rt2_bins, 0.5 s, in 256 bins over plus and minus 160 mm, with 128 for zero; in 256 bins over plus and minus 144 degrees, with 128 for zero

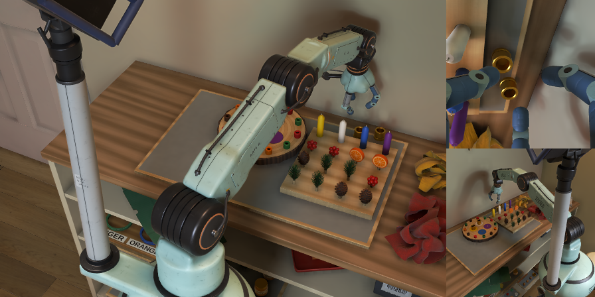R 714 -141 132, 21 -4 -98, 93 -29 21, 47, tips 0 -31 147, 27 16 147, -27 16 147. Base. Camera -690 -456 1258, 64 35 -68, 45 -89 -4

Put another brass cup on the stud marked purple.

0 143 72 89 119 129 156 171 128 128 128 128 128 128 128 128 128 128 128 128
